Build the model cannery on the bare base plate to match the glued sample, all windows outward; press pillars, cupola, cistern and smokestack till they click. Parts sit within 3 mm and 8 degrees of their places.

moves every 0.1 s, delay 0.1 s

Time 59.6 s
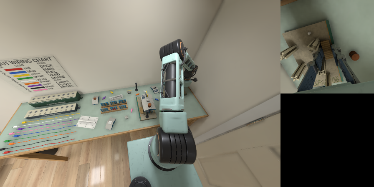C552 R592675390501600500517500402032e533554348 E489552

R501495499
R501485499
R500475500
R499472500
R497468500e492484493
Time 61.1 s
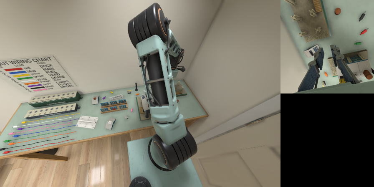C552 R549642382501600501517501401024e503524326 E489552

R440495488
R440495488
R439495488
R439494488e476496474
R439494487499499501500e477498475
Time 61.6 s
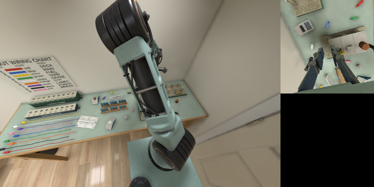C552 R516639376501600501517501401024e488518311 E489552

R440495487e480499477
R440495488499500501500e481500477
R440496488
R440498488
R442506488
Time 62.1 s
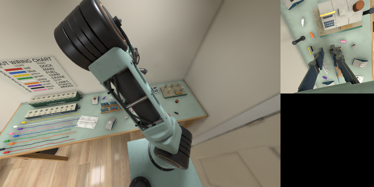C552 R483636370501600500517500402024e476518297 E489552

R445517489
R455529491
R470539494e478523505
R485538497e483521509
R495529499
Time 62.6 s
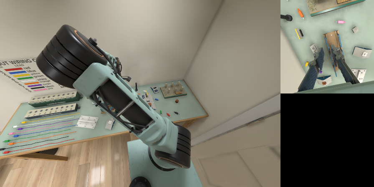C552 R459650366501600500518499402024e464527294 E489552

R500516500
R501507500
hold
hold
R500509500
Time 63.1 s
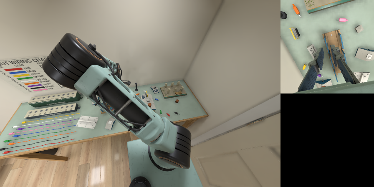C552 R458656366500600500518500402024e461531297 E489552

R500520500
R500525500
R500524500
R500519500
R500514500
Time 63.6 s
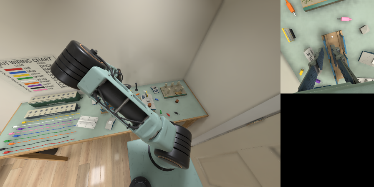C552 R458667365500600500518500402024e459536301 E489552

R501507500
R500502500
hold
R500500500500500500476
hold
hold
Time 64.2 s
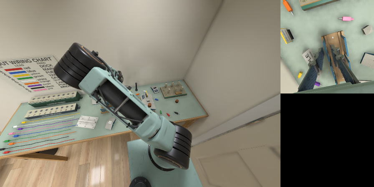C552 R459670366500600500518500402024e459538302 E489552

hold
hold
hold
hold
hold
R500489500
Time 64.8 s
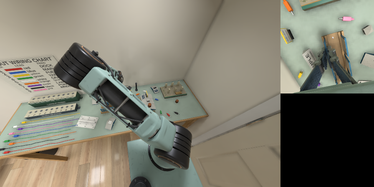C552 R459670366500600500518500402003e459538302 E489552

R500477500
R501466500500499500500
R504458501500498500500e510479484
R510450503500495500500
R518445506499491500500
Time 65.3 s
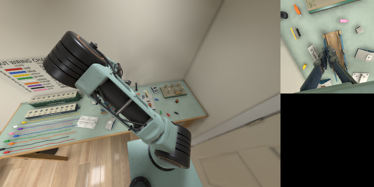C552 R460653366499600500520501402003e462530297 E489552

R530448510499487499500
R541458514500484499500
R551473516500482500500
R557486518499481500500e526491517
R560494519500480499500e523496520
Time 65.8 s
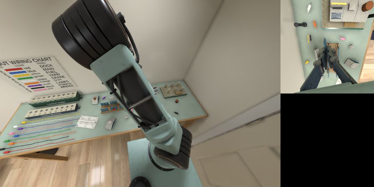C552 R481631372499600500547501412003e478516295 E489552

R559499519500480499500e523498522
R560500519501479499500e524499524
R561500520501479500500
R560499519501480500500
R560500518500480499500
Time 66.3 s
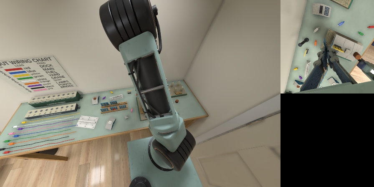C552 R514630382499600500577500436003e492515308 E489552

R559500519500480499500
R560500519501480499500
R560500519501480499500e528511523
R561500519501480500500e530513524
R560500519501480500500e533514523
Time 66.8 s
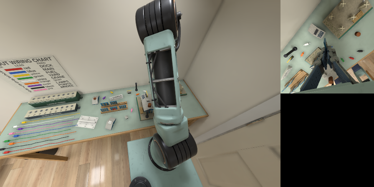C552 R547630391500600499595500469003e508519322 E489552

R561500519501480499500e535516522
R560501519501480499500e537519521
R560503519501481500500e539522520
R558509518501484500500
R555518517501487499500
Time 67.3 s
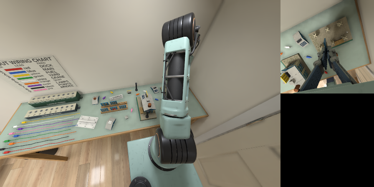C552 R580631401500600499600500506003e528530334 E489552

R543529513501491499500
R529536510501495499500
R514532506
R504523502
R500512500501500500500
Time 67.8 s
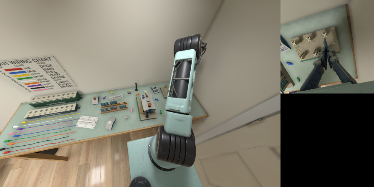C552 R598647406500600499598500517003e545546342 E489552

R499504500
hold
hold
hold
hold
R500503500500500499500
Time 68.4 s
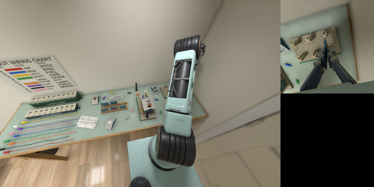C552 R598649406500600500598500517003e545547343 E489552

R500506500
R500507500
R500506500
R500505500
R500505500
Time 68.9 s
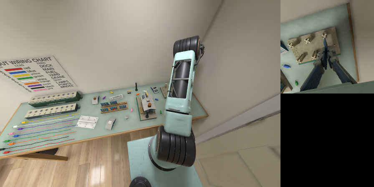C552 R598651406501600500598499518003e545548343 E489552

R500504500
hold
hold
hold
R500508500
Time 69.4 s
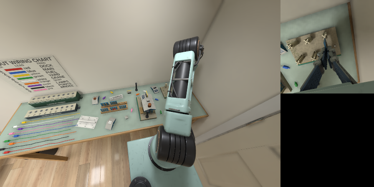C552 R597653406501600500598499518003e545549344 E489552

R500516500
R501522500
R500523500
R500519500
R499515500
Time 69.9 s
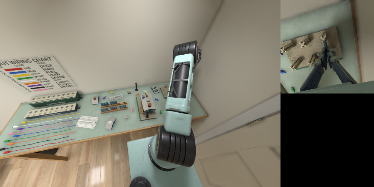C552 R598662406501600500598499518003e546553345 E489552

R500508500
hold
hold
hold
R500500500499500500514
R500500500499500500510
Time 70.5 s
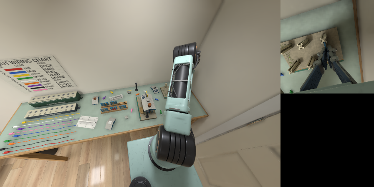C552 R598665406501600500598499518003e547555346 E489552

hold
hold
R500498500
R500489500e495495499
R499479500
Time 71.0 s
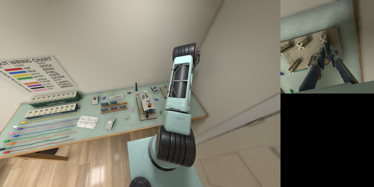C552 R598665406501600499598499518016e547555346 E489552

R496469499
R493462497500499500508
R478459494500496500500
R462461490500494500500
R450472486500491500500
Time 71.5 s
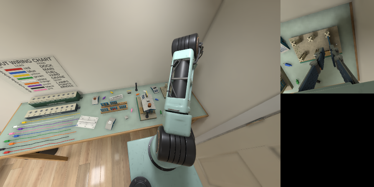C552 R593648405501600500598499520023e541543342 E489552

R443483484499488500500
R439493483499485500500e465473480
R439497483499484500500e468477480
R439499482499483500500e473480479
R439499482499482501500e476482479
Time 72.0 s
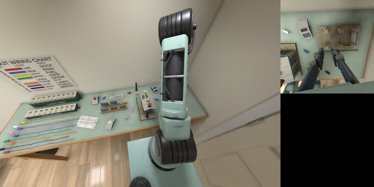C552 R563639397502600501591498542024e523525330 E489552

R440499482499483501500
R439499483499483501500
R439499483499483500500
R439499483499482500500
R440499482499482501500
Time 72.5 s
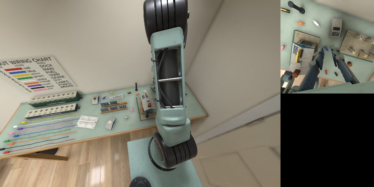C552 R529638388501600501571499570024e510516318 E489552

R440499483500483501500
R441499483500483500500e481496485
R439500482499482500500e480498487
R438499483499482501500e482499489
R440499483500483501500
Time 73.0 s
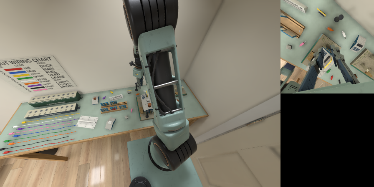C552 R495638379502600500544499590024e500513310 E489552

R440499483500483501500
R440499483500483501500
R440499483499483501500
R439500482499482500500
R439501482500483500500
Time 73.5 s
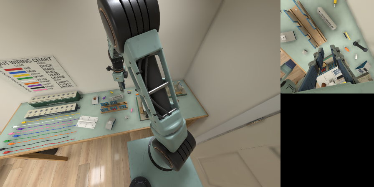C552 R462637370501600500512500599024e490514306 E489552

R440502483500485501500e475511496
R441509483500488501500
R445519484500490501500
R458530488500493501500
R472536493500496501500
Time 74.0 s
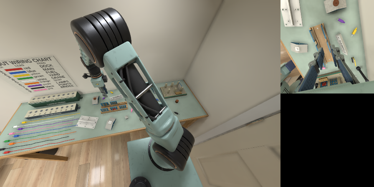C552 R429642361501600500486500599024e476523305 E489552

R485533496
R495524499
R500512500
R501503501
hold
